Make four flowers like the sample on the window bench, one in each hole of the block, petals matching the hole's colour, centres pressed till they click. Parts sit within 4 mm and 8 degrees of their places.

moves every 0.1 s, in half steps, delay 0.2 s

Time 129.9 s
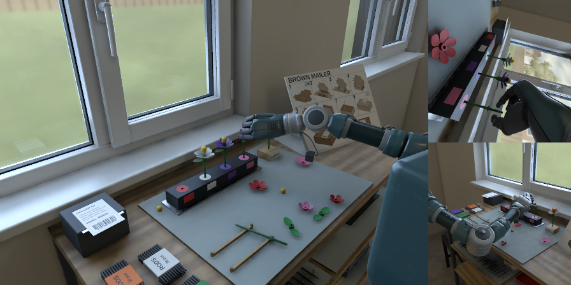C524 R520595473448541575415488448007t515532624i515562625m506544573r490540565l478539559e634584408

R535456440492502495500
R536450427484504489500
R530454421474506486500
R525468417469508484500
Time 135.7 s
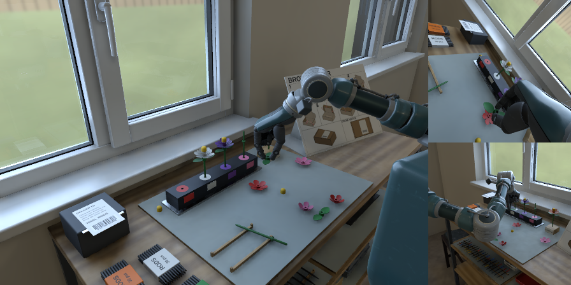C524 R529591441500600499407501537001t515535624i516558626m506544568r490542560l478540554e626568416

R466472595502538499500
R467478593502536499500
R472488582503530501500
R477498567503524501500e454480503
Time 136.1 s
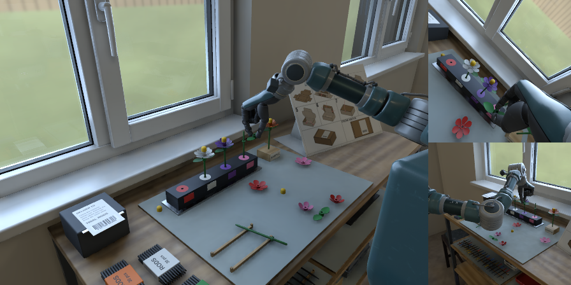C524 R522585462501600500421501561001t516535624i516558626m506544568r490542560l478540554e612562419

R485508543503514501500
R489512524503508501500
R495512508
hold
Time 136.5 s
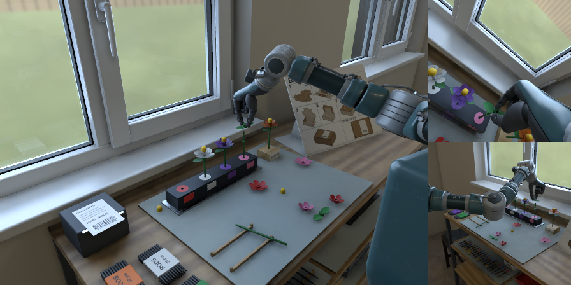C524 R518585475500600500430500572001t516535624i516558626m506544568r490542560l478540554e605560420

hold
hold
R498504497499496498500
R498510497500494496500
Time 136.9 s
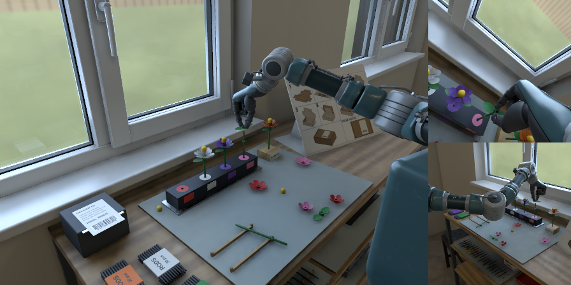C524 R518586476500600501431500572001t516535624i516558626m506544568r490542560l478540554e605560419

R498512497
R498512497499498498500
R500516496
R501520497
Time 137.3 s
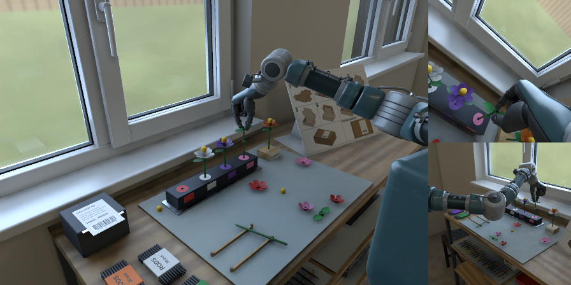C524 R517588475502600500429501570001t516535624i516558626m506544568r490542560l478540554e604561419

R501526497
R501528497
R501528497
R501520497
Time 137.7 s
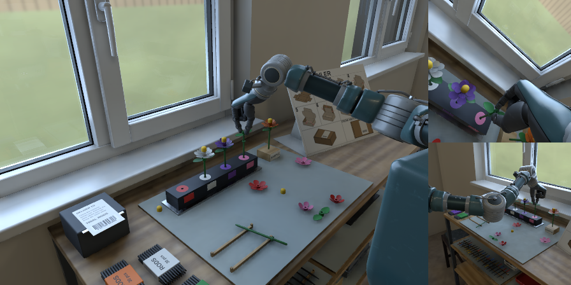C524 R517593475502600500429502570001t516535624i516558626m506544568r490542560l478540554e605564419

R501510497
hold
hold
hold
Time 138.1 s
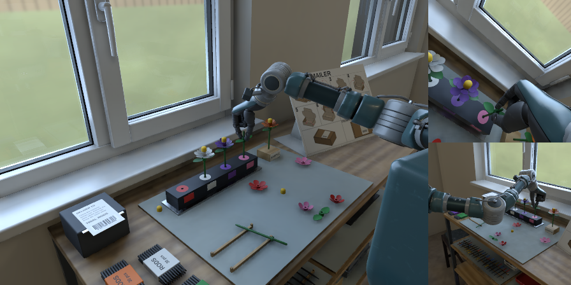C524 R518597475502600500429502570001t516535624i516558626m506544568r490542560l478540554e605565419

Rt500503499i500497499
Rt499500500i500499500
Rt500499500i500501500
Rt500498500i500502500
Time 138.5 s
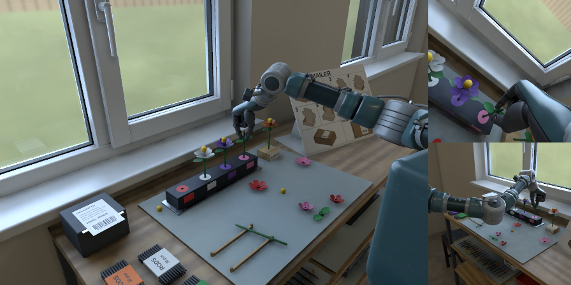C524 R518597475502600500429502570002t515534625i516559626m506544568r490542560l478540554e605565419

Rt501498500i500503500
Rt501497500i500503500
Rt500496500i499505500m500500502r500500502l500500502
Rr500498503
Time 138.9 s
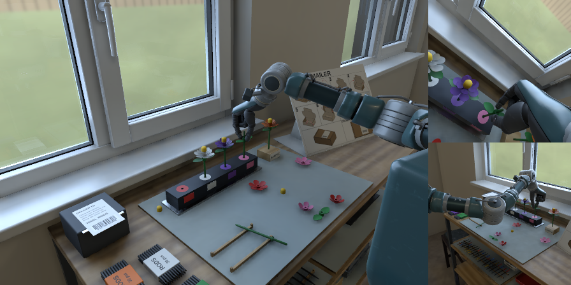C524 R518597475502600500429502570006t516532625i516561626m506544568r490542560l478540554e605565419

Rm500500502r500499504
Rm500500502r500499503l500500502
R500492496m500500502
R500478496m500500502r500500502
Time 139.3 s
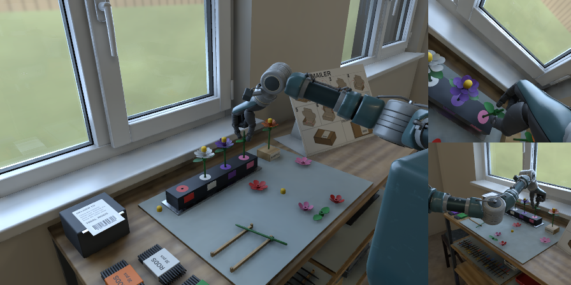C524 R518597475502600500429502570011t515529625i515565626m506544570r490540564l478540557e605565419

R508456497t500496500i500504500m500500502l501500501
R522434500502498499500t500490500i500510500
R549438506502494499500t500485500i500514500m500500502
R582468509500488500500t500487500i500513500l500499501
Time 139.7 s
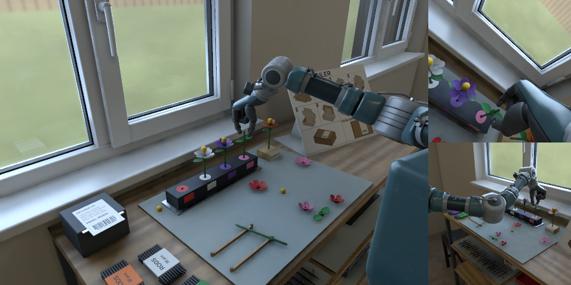C524 R520589476502600500429502570017t515525625i515569626m507544573r490540566l478540558e606562419

R604500514498486501500
R610518515501484502500e588512489
R604532514501484502500
R599542513500484500500
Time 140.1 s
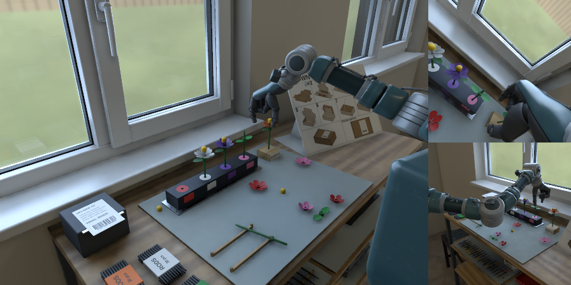C524 R539586479502600501422501563035t515512625i515582626m507544574r490540566l478539559e622562418

R593552512498484501500
R587562513500484500500
R576572511500484500500
R559578507500486500500
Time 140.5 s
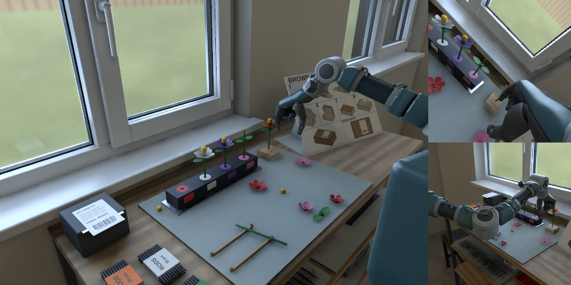C524 R559597482501600501416501554036t515512625i515582626m507544574r490540566l478539559e636567413

R541574505500488500500
R524564501500490500500
R513548499
R506534498500498500500
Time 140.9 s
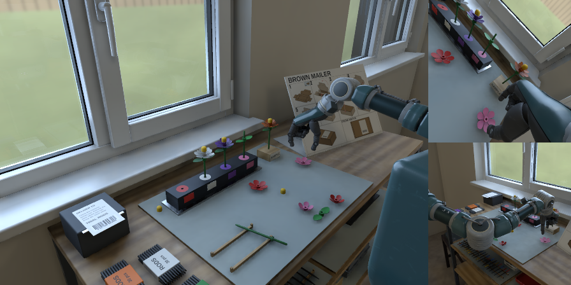C524 R569612483501600500411501546036t515512625i515582626m507544574r490540566l478539559e641573410

R503520498500498500500
R499508498
hold
hold
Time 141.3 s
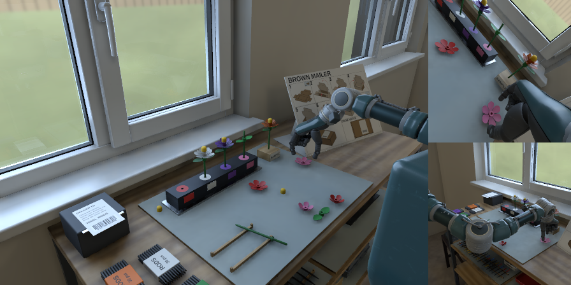C524 R570618483501600500410500544036t515512625i515582626m507544574r490540566l478539559e641575409

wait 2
R500512496e500498500
R499524498
R501528497
R498524497
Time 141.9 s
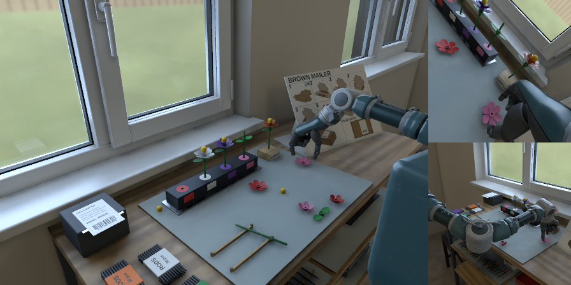C524 R570620483501600500410501544036t515512625i515582626m507544574r490540566l478539559e641575409

R499514498
hold
R500498496
R500498496t500504500i500498500
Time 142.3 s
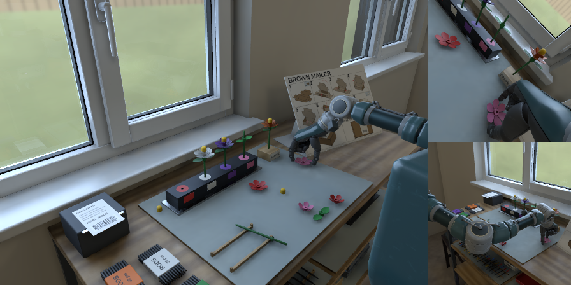C524 R570624484501600500410500544036t515512625i515582626m507544574r490540566l478539559e640576408

Rt500506500i500496500
hold
Rt500504500i500495500
Rt500504500i500495500
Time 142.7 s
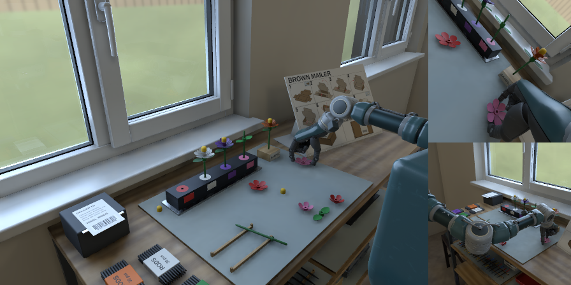C524 R570624483501600500410500544031t515516625i515580626m507544574r490540566l478539559e640576408

Rt500504500i500494500
Rt500500499i500497499
Rt500505499i500494499m500499498r500500499l501500499
Rt500506499i500494499m500500497r500500497l501500497
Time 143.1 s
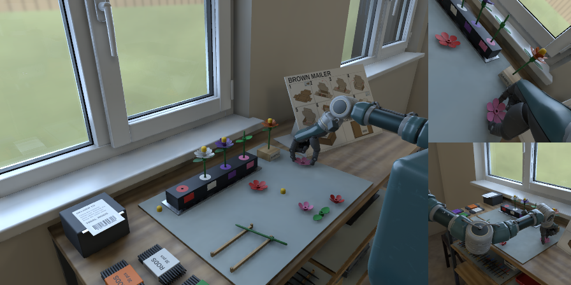C524 R570624483501600500410500544027t515518625i515576626m507544574r490540566l478539559e640576408

Rt500507499m500500497
Rm500500497r500500497
Ri501494499m500500497r500500497l500501498
Rm500500497l500501498
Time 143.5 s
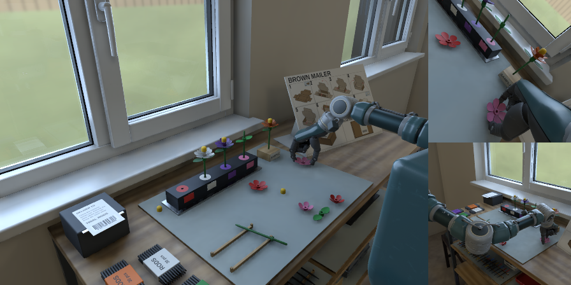C524 R570624483501600500410500544026t515519624i515575625m507544571r490540563l479539556e640576408

R499496498
R498486497m500500498r500501498l500500499
R496470498500502500500
R492444495500506500500
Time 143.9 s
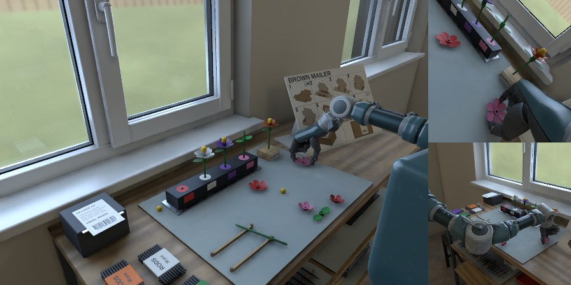C524 R570624483501600500410501544026t515518624i515575625m507544568r490540561l478540554e640576408

R485422495500510500500
R471410492502512499500
R457408489502514499500
R442414487500514500500
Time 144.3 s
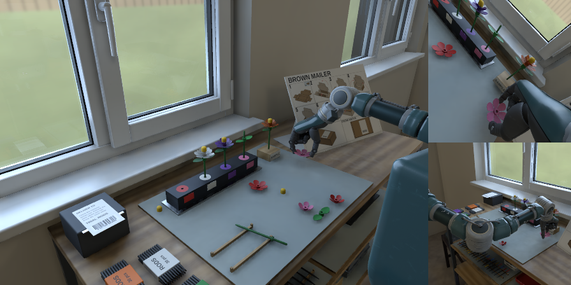C524 R567611483500600500413500549026t515518624i515575625m507544567r490541559l478540554e640571410

R431422485500514500500
R421434484500514500500
R414442484500516500500e441472523
R408452483500516500500
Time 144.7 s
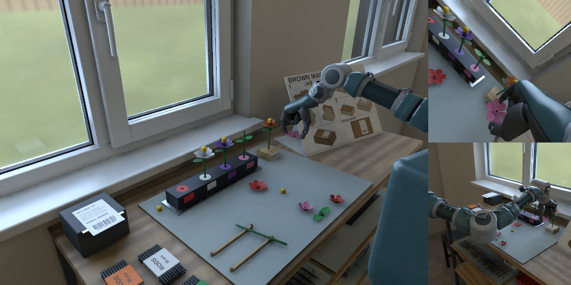C524 R555594481501600501418500557026t515518624i515575625m507544567r490541559l478540554e632566415

R405460482500516500500
R403472482500514500500
R404480483501514502500
R416494485501512502500
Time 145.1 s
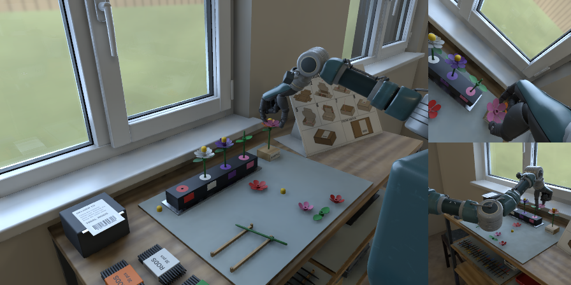C524 R536585478501600500425501566026t515518624i515575625m507544567r490541559l478540554e617561419

R434504486502510499500
R457512489
R477514493
R491510497501500502500
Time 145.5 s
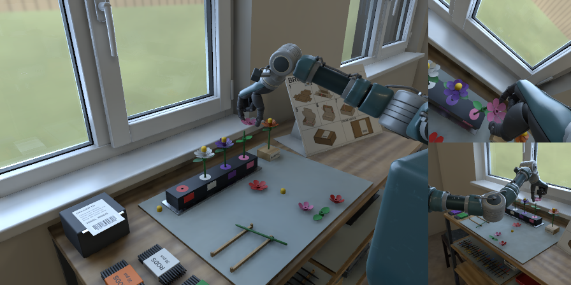C524 R520584476501600501430500572026t515518624i515575625m507544567r490541559l478540554e605560420

hold
hold
R500498496500500500500
hold
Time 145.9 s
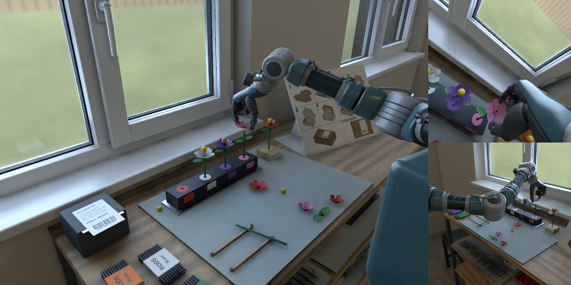C524 R518586476500600501431500572026t515518624i515575625m507544567r490541559l478540554e605561419

R499504498498498497500
R500510500496498493500
R497514499497498495500
R498514497
R500518496
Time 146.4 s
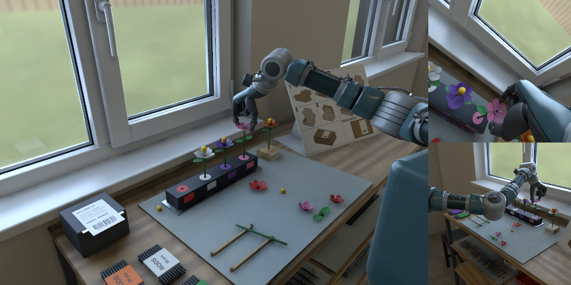C524 R518588476503600499430503571026t515518624i515575625m507544567r490541559l478540554e603561419

R501522494500500500500
R500524496
R498522497t500504500i500496500
R498514497t500501500i500499500
